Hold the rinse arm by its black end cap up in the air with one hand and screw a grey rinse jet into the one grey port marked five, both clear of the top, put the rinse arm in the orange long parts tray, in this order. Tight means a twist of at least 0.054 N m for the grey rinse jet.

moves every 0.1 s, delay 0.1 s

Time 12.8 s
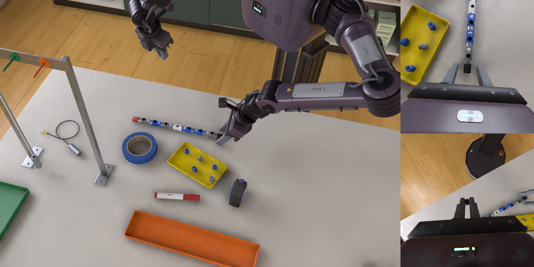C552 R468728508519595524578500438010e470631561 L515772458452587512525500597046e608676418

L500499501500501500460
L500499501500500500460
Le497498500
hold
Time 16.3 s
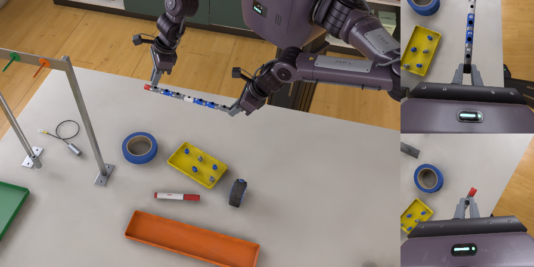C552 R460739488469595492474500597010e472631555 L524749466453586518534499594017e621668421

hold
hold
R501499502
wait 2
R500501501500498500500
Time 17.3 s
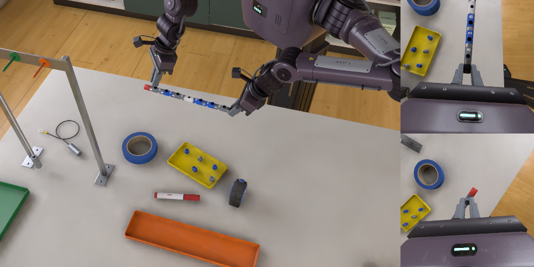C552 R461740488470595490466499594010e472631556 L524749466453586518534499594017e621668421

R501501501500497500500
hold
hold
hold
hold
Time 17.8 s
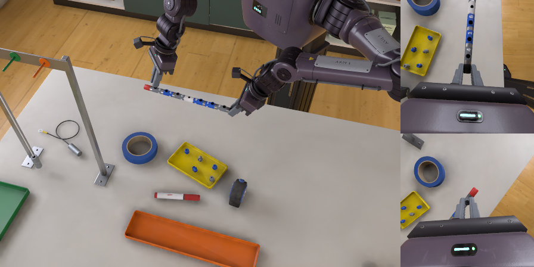C552 R461741489470595489463499593010e472631557 L524749466453586518534499594017e621668421

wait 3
R500500502
hold
hold
R500499501
hold
hold
R500500501499500501500
hold
R500501501
R501502501
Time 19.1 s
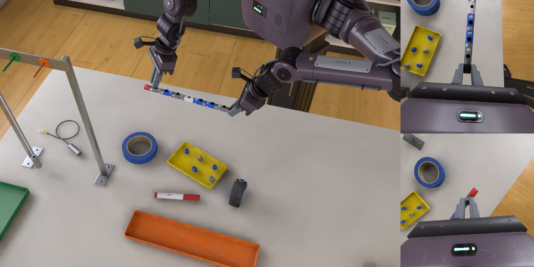C552 R461741488469594488463500593010e471631557 L524749466453586518534499594017e620668421

R501503501
R500503501
R500502501
R500501501
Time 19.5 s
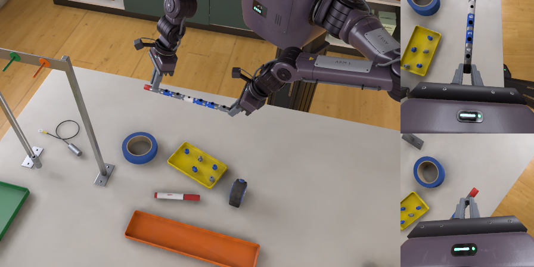C552 R461742488469594488463500593010e471632556 L524749466453586518534499594017e620668421

hold
R500500502
L500499501501501501500
hold
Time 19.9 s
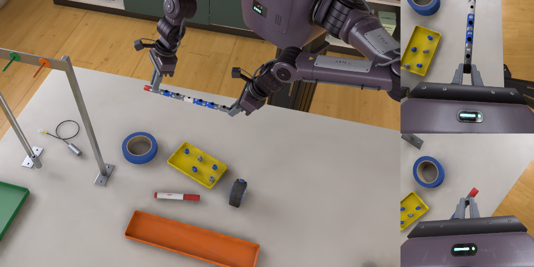C552 R461743488470594488463500593010e471632556 L524749466453586519535499594017e620668421

hold
hold
R500499501499508500500
R500499502499518500500
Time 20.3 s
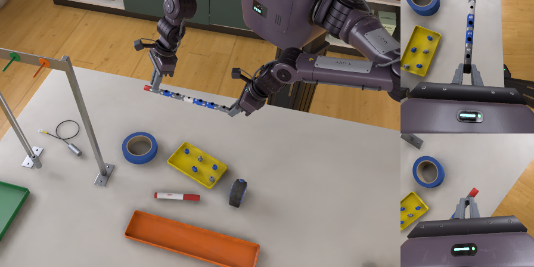C552 R461743488469594489467500594010e471632555 L524749466453586519535499594017e621668421

R500500502499528500500
R500500502499536500500e500513478 L501499501
R500499502499543500500e497519477
R500500503500547500500
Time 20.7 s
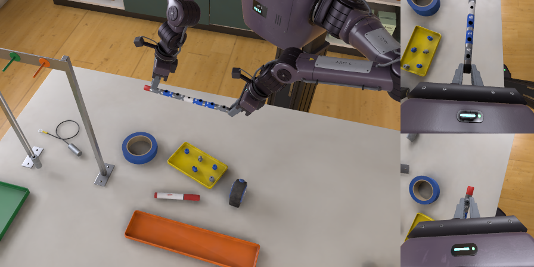C552 R461743489468595506520501598010e471637547 L524749466452586519534499594017e621668421

R500500503499549500500e504514476
R501499503499549500500
R501499503499549500500e507508481
R501500503499549500500e509504483
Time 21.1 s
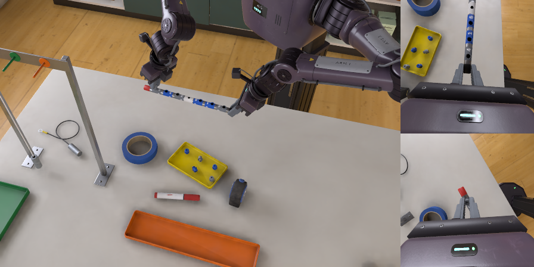C552 R461743489481595526582500558010e473642538 L524749466452586519535499594017e621668421

R501499502499549501500e506505487
R501499502499549501500e501507492
R501500502499549500500
R501500502499549500500e490510504
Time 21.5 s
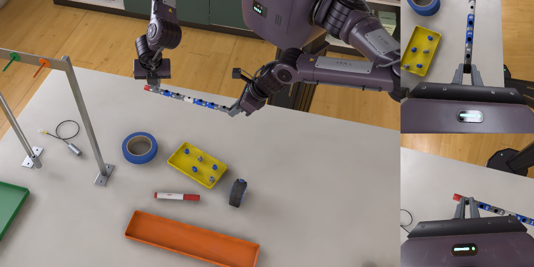C552 R462743490501595531600501495010e474643536 L524749466452586519535499594017e621668421

R501500502500549500500
R501499501500548501500e483512517
R501499501499549501500
R501499501499549500500e480510532
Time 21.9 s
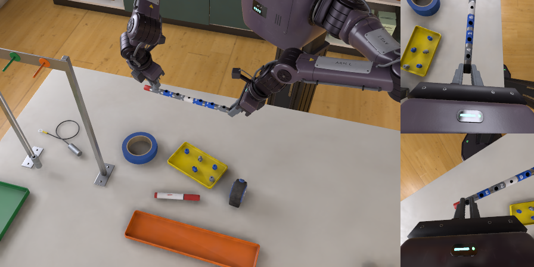C552 R462743489522595522570500428010e467648541 L524749466452586519535498594017e621668421

R501500500499549500500
R501499500500549500500
R501499500500549500500e484518539
R500500499500549500500
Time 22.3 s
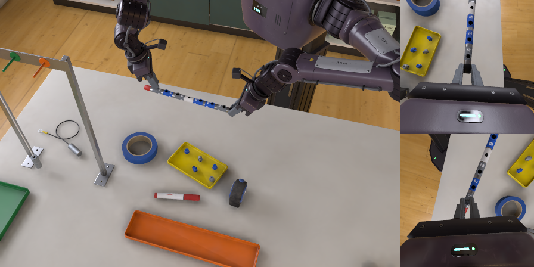C552 R462743489531595497492499400010e456656563 L524749466452586519535498594017e621668421

R500499499499550500500
R500499500499550500500
R500499500500549499500e497512528
R500499500500549499500
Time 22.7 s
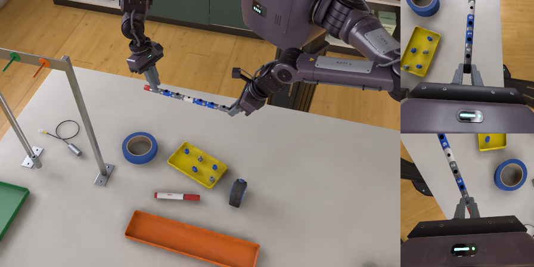C552 R462743488520595476426499433010e453664579 L524749466452586519535498594017e621668421

R500499499499549500500
R500499500499550499500e500505507
R499499500500550499500
R499500500500548499500
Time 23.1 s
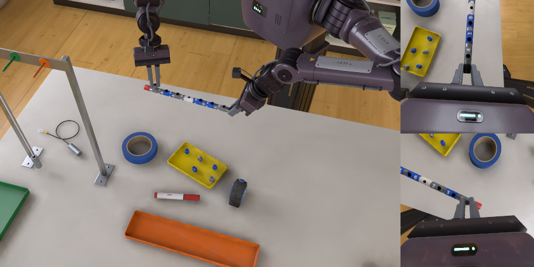C552 R461743488498595468400499502010e453666583 L524749466452586519535499594017e621668421

R500500501499545499500
R500499501499540499500e500496480
R500499501499531500500
R500499501500522500500
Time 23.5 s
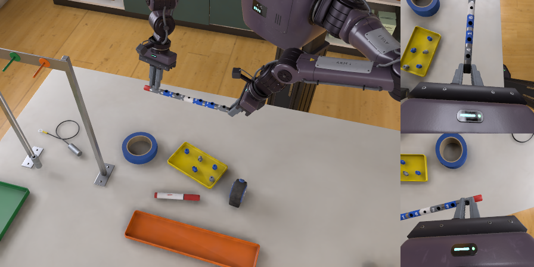C552 R461743488482594473416499554010e453666577 L524749466452586519535499594017e621668421

R501499502500512499500
hold
R501499501500501500500
R501499501
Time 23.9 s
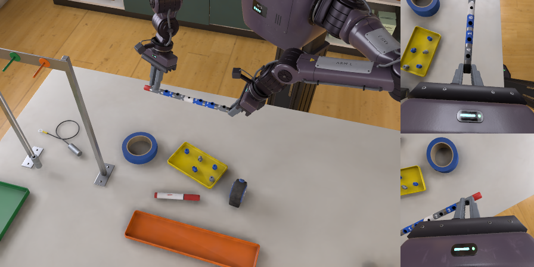C552 R461743488478595476425500567010e453665573 L524749466452586519535498594017e621668421

hold
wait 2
R501499501499500500517
hold
R501499501500500500500
